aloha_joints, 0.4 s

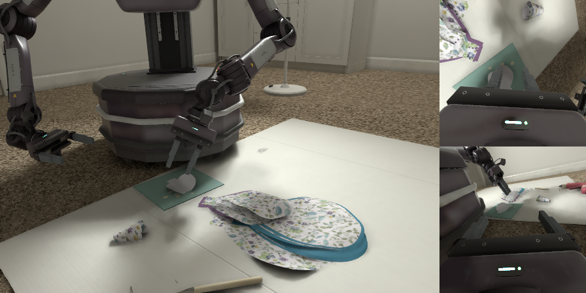R joints -1 52 -65 62 19 71 -137, 300 -248 111, 40 92 -7, 91 -40 -11, 110. L joints 1 30 -40 94 -33 -36 -97, 398 53 92, 30 -42 -86, -1 -90 44, 41. Torso joints 151. Camera 1169 144 449, -93 2 -37, 3 100 -3
[0.024, 0.523, -0.691, 1.646, -0.575, -0.631, -1.701, 0.38, -0.020, 0.914, -1.136, 1.074, 0.331, 1.240, -2.387, 1.00, 0.151]

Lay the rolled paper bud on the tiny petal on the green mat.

[0.182, 0.480, -0.817, 1.532, -0.540, -0.637, -1.942, 0.43, -0.021, 0.914, -1.136, 1.075, 0.331, 1.240, -2.386, 1.00, 0.151]
